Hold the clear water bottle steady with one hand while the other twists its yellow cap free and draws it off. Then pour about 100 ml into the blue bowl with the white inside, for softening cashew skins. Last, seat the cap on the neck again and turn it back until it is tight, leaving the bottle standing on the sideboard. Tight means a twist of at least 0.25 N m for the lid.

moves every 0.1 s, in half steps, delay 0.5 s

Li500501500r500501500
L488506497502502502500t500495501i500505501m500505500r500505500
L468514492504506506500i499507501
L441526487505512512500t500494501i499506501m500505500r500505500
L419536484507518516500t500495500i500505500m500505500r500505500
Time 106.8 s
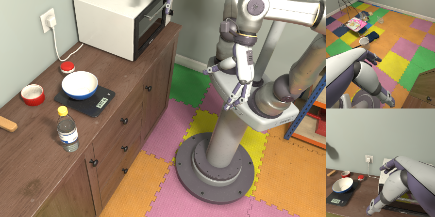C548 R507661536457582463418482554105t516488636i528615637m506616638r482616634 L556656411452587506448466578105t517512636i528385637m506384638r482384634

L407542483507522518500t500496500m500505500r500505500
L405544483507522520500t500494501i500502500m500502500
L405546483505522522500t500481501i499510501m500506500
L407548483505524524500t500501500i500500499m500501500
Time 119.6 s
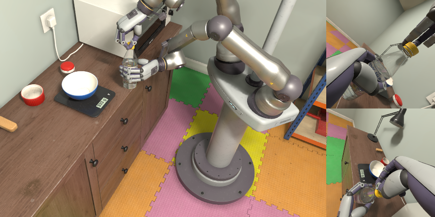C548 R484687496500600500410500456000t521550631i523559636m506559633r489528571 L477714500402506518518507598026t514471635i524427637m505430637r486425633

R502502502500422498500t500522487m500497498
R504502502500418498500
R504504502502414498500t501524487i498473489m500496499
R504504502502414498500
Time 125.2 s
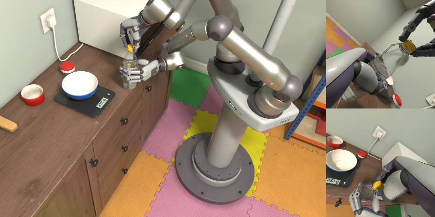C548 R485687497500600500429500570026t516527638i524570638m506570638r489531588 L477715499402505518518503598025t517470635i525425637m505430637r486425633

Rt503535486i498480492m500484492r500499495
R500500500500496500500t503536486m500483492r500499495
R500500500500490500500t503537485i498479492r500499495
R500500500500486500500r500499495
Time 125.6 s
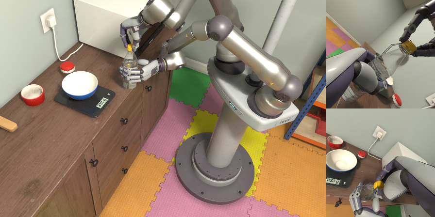C548 R485687497500600500429500570022t517531637i524568638m505570638r489529583 L477715499402505518518504598025t516470635i525425637m506430637r486425633

R502500502500480498500t503538484m500482491r500500495
R502500502500476500500t503542481i498476490m500480490
R500500500500474500500t502543480i498475490
R500500500500474500500r500500499 Lt503480495i500512497m500506497r499506498
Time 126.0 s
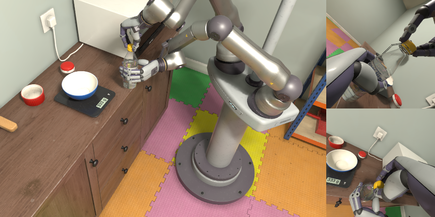C548 R485687497500600500427500568022t517531637i524568638m505570638r489528577 L477715499402505518518504598026t516470635i525425637m506430637r486425633

R500500500500474500500 Li500512497r499505498
R502498500500474500500 Li500512497r499505499
R500500500500478500500t496542480i498474489 Li500512497r499504499
R500500500500486500500 Li500512497m500505499r499504499
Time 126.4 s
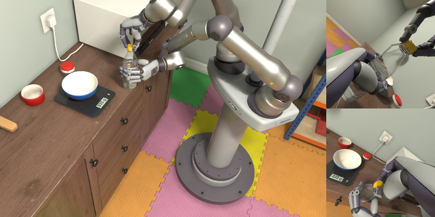C548 R485688497500600500418500557021t520531637i524568638m506569637r489528571 L477715499402505518518504598026t516470635i525426637m505430637r486425633

R500500500 Li500512497r499504499
Rt494541481 Li500512497r499504499
Li500512497r499504499
Rt493542481 Li500512497r499504499
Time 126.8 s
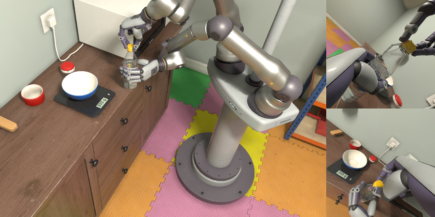C548 R485687497500600501409500540020t523532637i524569639m506568637r489528571 L477715499402505517518504598023t517468635i525426637m506431636r486427632

R500500498500492500500 Li500512497r499504499
R500500498500486500500 Li500512497r499504499
R498498498500482500500t491542480 L500498500500504500500t502482495i500512497r499504499
R498498500500480500500 Lt502483496i500515496m500506498r499504499
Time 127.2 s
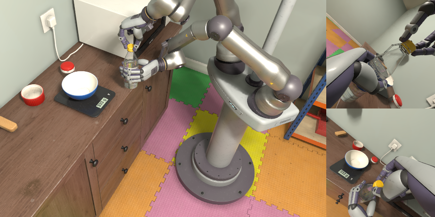C548 R485688497500600501407500537020t523532637i524569639m506568637r489528571 L477715499402505517517504598023t517469635i525426637m506432636r486427632

R500500500500480500500
R500500500500482502500t495541481m500479488 Li500514497r499503499
R498500500500488502500 Lt503484496i500513497m500503500r499503500
hold
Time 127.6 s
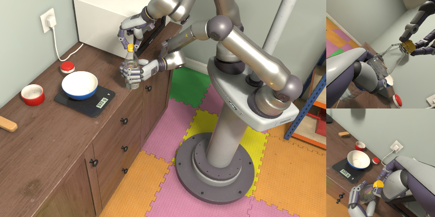C548 R485688497500600500405500532020t522532637i524569639m506569638r489528571 L477715499402505517517504598018t517465634i524427636m506433636r486428632

hold
R500498500t494541481 Lt504483495i500512496r499503499
hold
R500500500500494502500 L500500500
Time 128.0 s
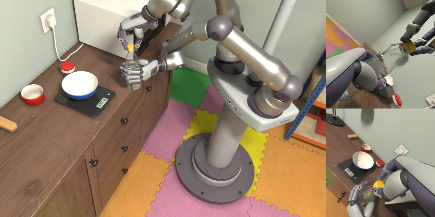C548 R485688497501600500402501520021t519532637i524569639m505570638r489528571 L477715499402505518518504598014t516464634i524430636m505437635r487430631

R498500500500488502500 L496500500i500511497m500501499r499502500
R498500502502482502500t493540481 L494498500
R498498500502478502500 L494498500
R500500500500476502500 L494498500t499485496i500512497r500499501
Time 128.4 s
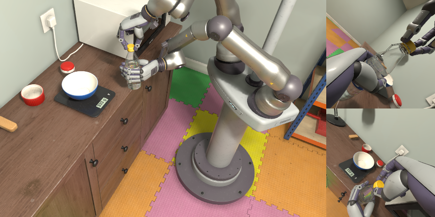C548 R485687497501600500402501519021t519532637i524569639m506570638r489528571 L477715499402505518518504598014t516464635i524430636m506437636r487432631

R500500500500474502500 L494500502t501485496i500511497m500501500
R500500500500474502500 L496500502t500485495
R500500500500478502500
R500498500500486502500
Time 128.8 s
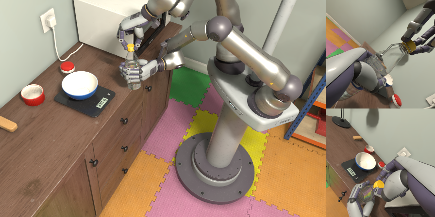C548 R485688497501600500401501510021t518532636i524569639m506571638r489528571 L476715499402505518518504598011t516462634i524432635m506439635r487433631

R500498498500492500500t493540482m500478488
hold
hold
R500500500500494502500 L500498502502502498500
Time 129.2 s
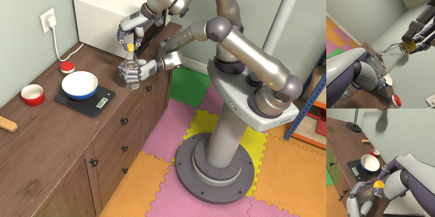C548 R485688497501600500400501496021t518532636i524569639m505571638r489528571 L475715499402504517518503598009t515462634i524433635m505439635r487432632

R500500500500488502500 L498498506504502500500
R500498500500482500500i498476490 L496498506506502502500
R500500500500478500500 L498498506506502502500t505486496r500501500
R500498502500478502500t508540483i499482492m500475486 L498498504506502502500
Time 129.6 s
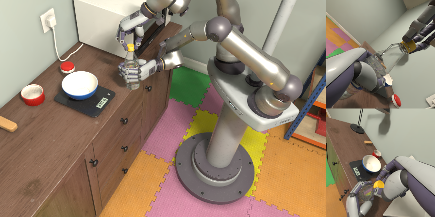C548 R485688497501600500400501490021t517532637i524568638m506571638r489528571 L475715499402504518518503598008t514461634i524433635m505439635r487432632

R500498502500476500500t513540484i499484493m500474486 L498498504506502502500
R500498502500478500500t517539484i499486494
R500498502500482500500t518540484 Lt506486496i500509498r500502500
R500498502500490500500
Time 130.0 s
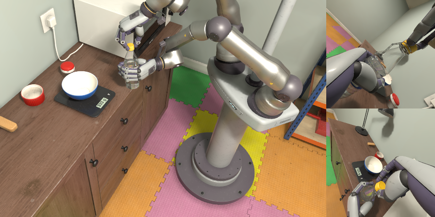C548 R485688496501600500402501481019t503532635i523563637m506573638r489528571 L475715501402503518518500598008t512461633i524434634m505439635r487432632

Rt518541483i499485493
hold
Rt517542482i499483493 Lt506485496i500509497r500502499
R500500500500498500500 L500500500
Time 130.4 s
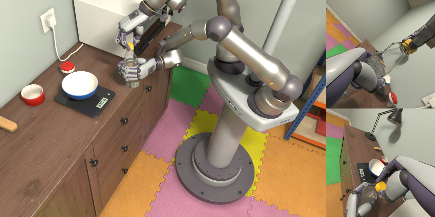C548 R485688496500600500406500465018t502532635i523562637m506573638r489528571 L474714502402501519519497598008t514461634i524434634m505439635r487433632

R502500500500488500500 L498500500502500502500
R502498500500478500500t511542481i498480491 L498498502504500504500
R502498502500464500500 L498496502504500504500
R502498504500452500500 L496498502502500504500
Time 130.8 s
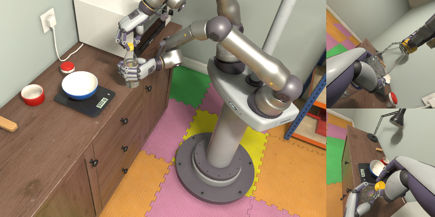C548 R485687497500600500407500462020t507532636i524564637m506572638r489528571 L474714501402501519519497598009t514462634i524433635m505439635r487434632

R502498506500444500500 L496498502502500504500
R502500506502438500500i498477490m500478488 L496498502504500502500
R502500506502434500500
R502500506502428500500
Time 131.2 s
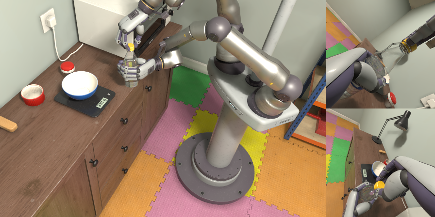C548 R486688496500600500413500451021t514531637i524566638m505571637r489528571 L474714502402499519519496598008t516462634i524434634m506439635r487435632

R504500506500422500500 Lt506485496i500507499r500502499
R502500508500418500500t502542481
R500500510500416498500
R500502510502414498500
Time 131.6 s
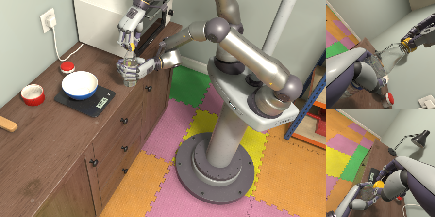C548 R486687497500600501441501419020t519531637i524567638m505570637r489528571 L473714502402496519519495598008t515462634i524434634m505439635r487435632

R498502510502422500500
R498502508502436498500
R500502508502456498500
R500504506
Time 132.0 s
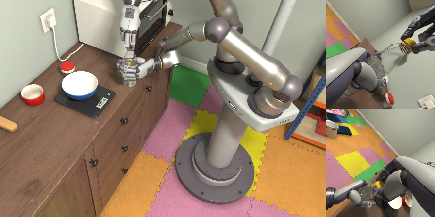C548 R487687498500600500495500400020t518531637i524567638m505570637r489528571 L473714502402496518519495598009t515462634i524433635m506439635r487435631

R500502504502494500500
R500502504
hold
Rt501524492i499487495m500487494
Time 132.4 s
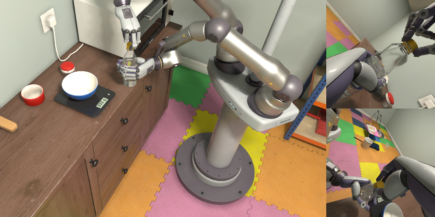C548 R486687499500600499543499410020t517531637i524567638m505570637r489528571 L473714503402496518519496598010t515463634i524433635m505439635r487436631

R500502504502502498500t500502500i500499500m500499500 Lt507484495i500508498r499501500
R500502504502506498500t500499500i500501500m500501500
R500502504502508500500t500499500i500501500m500501500
R498502502502518500500t501498499i500501499m500501499
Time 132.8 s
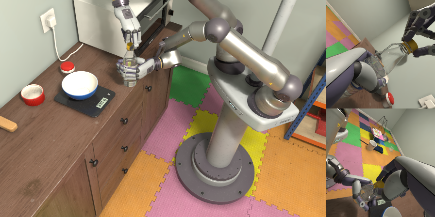C548 R486687499500600499551499414020t517532637i524567638m505570637r489528571 L473714502402496518519496598010t515463634i524433635m506439635r487436631

R496502498502536500500i500501499m500501499
R494502496502560500500t500493500i501509499m500507499r500500506 Li500508498r499502499
R496500498502586500500i501511499m500508499r500501510
R500500500502596500500t500496501i501509500m500508500r500501510 Lt500484495i500510497r500499501
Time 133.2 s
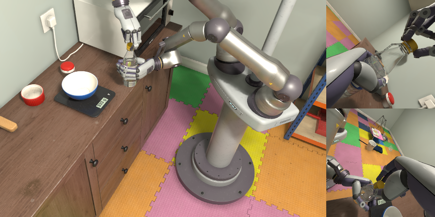C548 R486687499500600499549499413025t516530637i524570639m506573638r489528571 L473714502402496518519496598009t515462634i524433635m505439635r487435631

R502498500500594500500t500499500i500503500m500502500r500502510 L502498500500500500500t502485495i500509497
R500500500500588500500t500501500i500499501m500497501r500502508 Li500508498r499500500
R502498500500580502500m500495501 Lr500502499
R502498498500570502500i500498500r500501503
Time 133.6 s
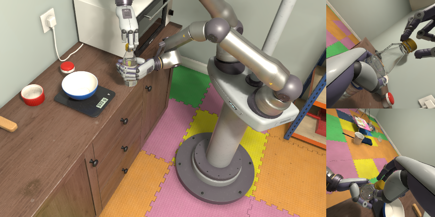C548 R485687499500600500518500402035t517526637i525575638m505579637r489528574 L473714502402496519519495598009t517462634i524433635m506439635r487436631

R502500498500564502500m500498500
R502500496500564502500
R502500496498566502500
R502500498498566502500
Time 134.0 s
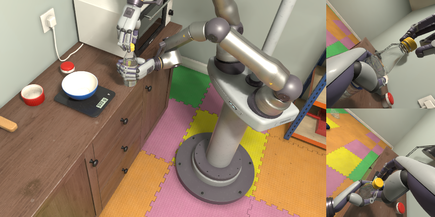C548 R485687499502600501452502412040t517524637i525580638m506581638r489530586 L473714502402495519519495598008t516461634i524433635m505439635r487435632

R500500498500572502500
R500502498500588500500
R498500498500602500500
R498500498500608500500
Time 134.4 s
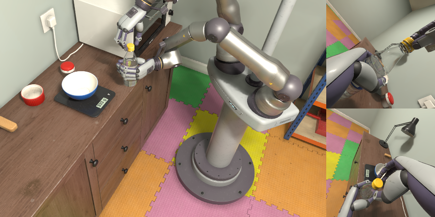C548 R485687499501600501416501445038t517524637i525579638m506579638r489530588 L473714502402495519519495598008t516461634i524433635m505439635r487436631

R500502498500596500500
R502504500502576500500 Lt503486496i500508498r500502499
R502502500502550498500
R502502498502524498500
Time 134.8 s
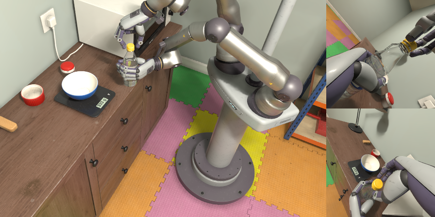C548 R485687499501600500400501502038t517524637i525579638m506579638r489530588 L473714502402495519519495598008t516461634i524433635m506439635r487436631

R502502500
R502502500500500500500
hold
hold
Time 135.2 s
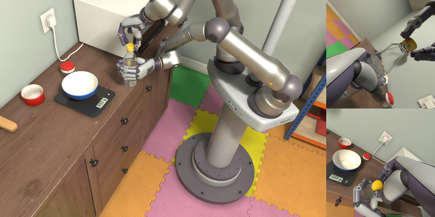C548 R485687499500600500421500562038t517524637i525579638m506579638r489530588 L473714502402495519519495598008t516461634i524433635m506439635r487436631

Rt500505500i500495500m500495500
hold
Rt500505500m500495500 Lt504486496i500507498r500502499
Rt500501500i500495500m500495500
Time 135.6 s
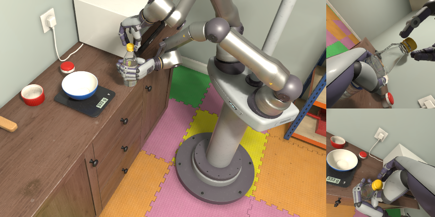C548 R485687498500600500425500566038t517524637i525579638m506579638r489530588 L473714502402495519519495598008t516461634i524433635m505439635r487437631

Rt500499500m500495500
Ri500500501m500495500
Ri500501500m500495500
Rm500495500
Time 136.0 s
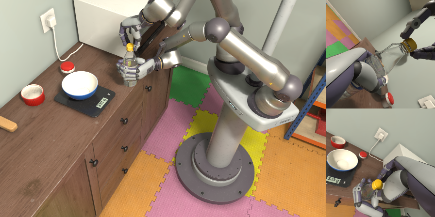C548 R485687498500600500425500566031t517527637i525575638m505575638r489530588 L473714502402495519519495598008t516461634i524433635m506439635r487437631

Rm500497500
Rt501514497i499492498m500495497r500500498
Rt502523494i499487497m500491495r500498495
hold
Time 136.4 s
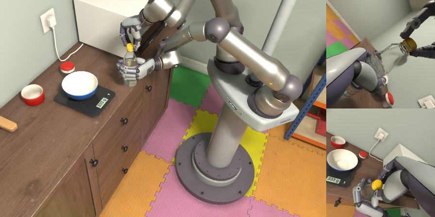C548 R485687498500600500425500566027t517527637i524573638m505568638r489530588 L473714502402495519519495598009t516461634i524433635m506439635r487437630

R500500500500494500500t502524492i499487496m500489494r500499495
R500500500500482500500t502528491i499485495m500487494r500499495 L500500500500498498500
R500498500500460500500t503530489i499483494m500487493r500499495 Li500507499r500502499
R500498500500432500500t502529490r500499495
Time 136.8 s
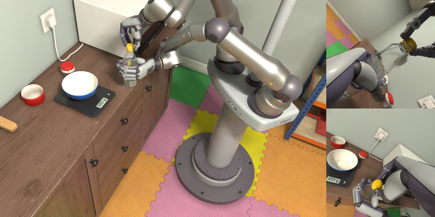C548 R485687498500600500425500566024t517528637i524571638m505566638r489530587 L473714502402495519519495598009t517461634i524433635m506439635r487437630

R500498500500412500500t502531488i499482493m500487493r500499495 L500498502
R502498500500404500500t502535486i498480492m500485492r500499495
R502496500498406500500t503538484i498477492m500483491r500500495
R502496502498412500500t503539482i498476491m500482490
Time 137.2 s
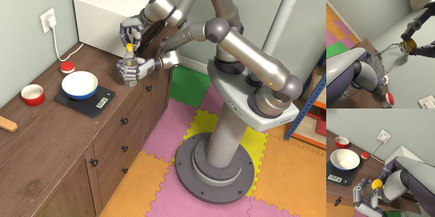C548 R485687498500600501419500558021t517530636i524571638m506565637r489528580 L473714502402496518518494598009t517461634i524433635m506439635r487437630

R500498502498418500500r500501497
R500498500498426500500t503538483i498475490
R500498500500434500500
R500498502500436500500
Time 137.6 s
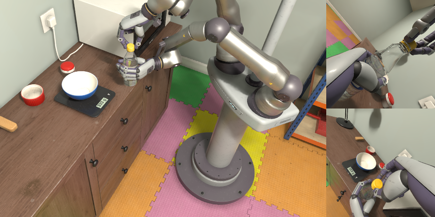C548 R485687498500600501400500507020t518531636i524571638m505565637r489527575 L473714502402496518518494598009t517461634i524431636m505439635r487438630

R500498502500434500500t501532487i498478492m500485492 Lt502487496i500508498
R500496502500432500500t500526490i498481493m500488494
R502496500502430500500
R502496500502420500500t500531488i498479492m500486493 Li500506499
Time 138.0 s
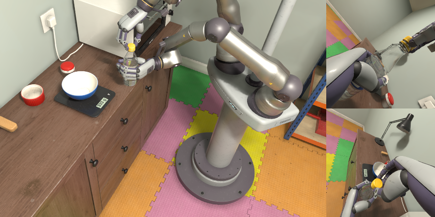C548 R485687499500600500418501443020t518532636i524572638m505565637r489528571 L473714502402495518518495598009t517461634i524432636m506439635r487437630

R502494500500408500500t501535485i498477491m500483491
R500492502500402498500t502538483i498475490m500481490 L498502498
R502492502500408498500
R502494502500426498500
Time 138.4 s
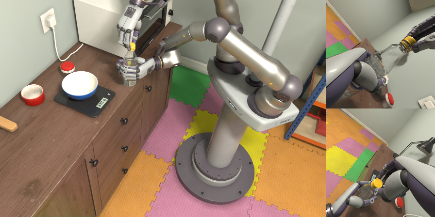C548 R485687499500600501455501411020t518532636i524572638m505565637r489528571 L473714502402495518518495598009t516462634i524433635m505439635r487437630

R502494504500446500500
R500498502502472500500
R500500502502492498500
Rt502531488i498478492m500486493
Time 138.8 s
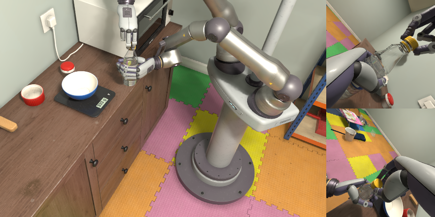C548 R485686498500600501520501402020t517532636i524572638m505565637r489528571 L473713502402495517518496598009t516462634i524432636m506439635r487437630

Rt501526491i499481494m500489494
hold
R500498500m500488494
R500494500
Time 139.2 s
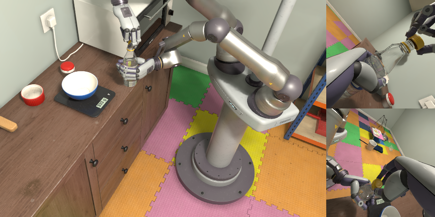C548 R485685499500600500551500414019t517532636i524572638m506564637r489528571 L473714502402496518518495598010t516462634i524432636m506439635r487437630

R502486500500500502500
R502480500498500504500 L500496498t504485496i500507498
R502474500494500510500 L496488494498500496500
R502472502491500514500 L489478487492500492500
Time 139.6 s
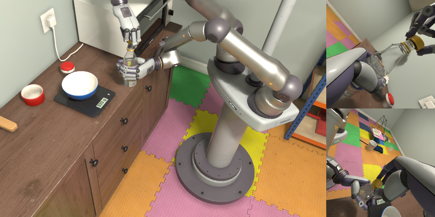C548 R485685499501600500551500414020t517531636i524571638m505565637r489528571 L473714502402496518518495598010t516463634i524432636m506439635r487437630

R504470504489500521500 L483460473485500489500
R502472502487500525500 L476450461481498485500
R504470502485500529500t502530489i498481493m500487494 L470446451475496481500
R504472504483500529500t501528490m500488494 L465452446471496479500
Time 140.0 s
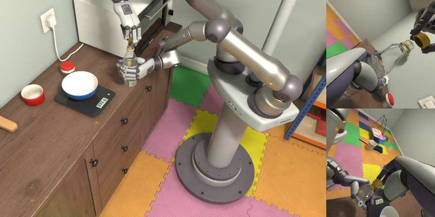C548 R485682499498600499551500414020t516531636i524571638m505565637r489528571 L473713502402496518518495598009t516462634i524432635m505439635r487437630

R506476504485500525500t502529489m500487494 L465464442469496479500
R504482502489500521500t502528490m500488494 L465478442469498477500
R502488500493500514500 L465492444469498477500
R502492502494500508500 L465504442469496479500
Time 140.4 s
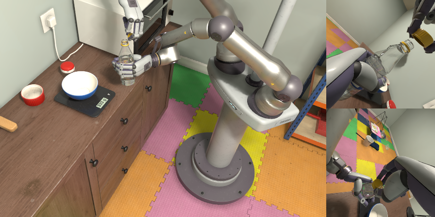C548 R485675499482598490551501414020t516531636i524571638m505565637r489528571 L469705495402506516517505598009t516462634i524433635m505439635r487437630

L467518442469496479500
L467528442469498479500
L467540442469498479500
L467552442469496479500
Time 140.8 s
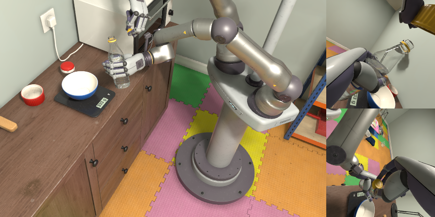C548 R486671499465592481550501414020t516531636i524571638m505565637r489528571 L461700483404525511517525595009t517462634i524433635m506439635r487437630

L469564443469498479500
L471572447471498481500
L478570455475498485500
L482562467481500489500
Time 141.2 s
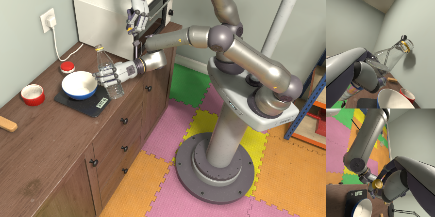C548 R486670499463591479550501414020t516531636i524571638m505565637r489528571 L453705469408540501520544588009t517462634i524433635m505439635r487438630

L489544477488500493500
L493528486492500494500
hold
hold
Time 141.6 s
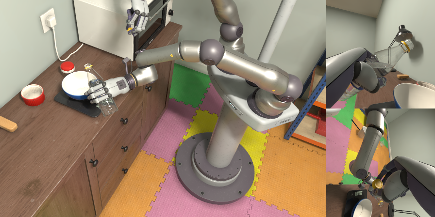C548 R486670499463591480550501414020t516531636i524571638m505565637r489528571 L447720457415551489525559577009t517462634i524433635m506439635r487438630

hold
hold
L502506498490498492500t501486497i501506499r500502499
L504512496481498485500
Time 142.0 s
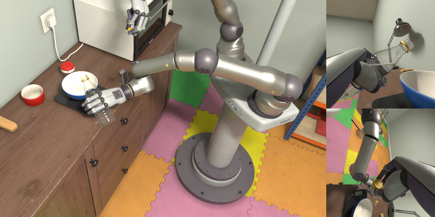C548 R486670499463591480550501414020t516531636i524571638m505565637r489528571 L444729452417554484528564571009t517462634i524433635m505439635r487438630

L504508496477500481500
L504498496473500479500t502484495i501507499
Rt502527491m500489495 L502490498471500477500
L502486500475502479500i501507498
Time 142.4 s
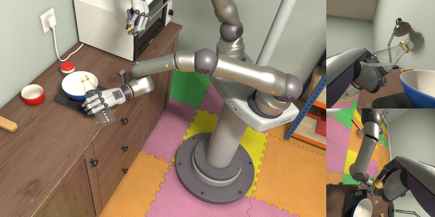C548 R486670499463591480550501414020t516531636i524571638m505565637r489528571 L444729452417554484528564571009t517462634i524433635m506439635r487438630

L502488500481502485500t503476491i499513496m500503499r500496503
L502492500487500489500
L500494500492500492500
L500494498494500494500t502479492r500501500
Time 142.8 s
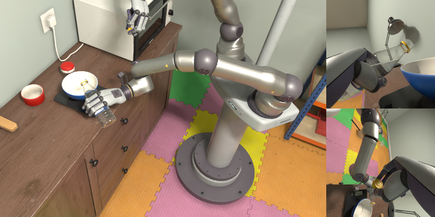C548 R486670499463591480550501414020t516531636i524571638m505565637r489528571 L445731451425561472537572558011t517463635i524432636m505439635r487438630

L502496498494500494500
L502494498492500492500
L502494500492500492500
L502494500494500494500
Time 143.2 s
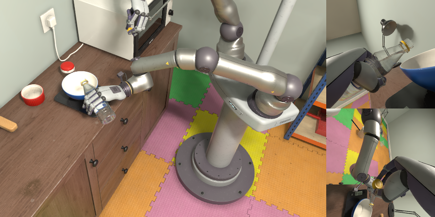C548 R486670499463591480550501414021t516531636i524571638m505565637r489528571 L446729450431564465545575549006t517460634i524433635m505442634r487435632

L502496500496500496500
hold
L500498500
hold
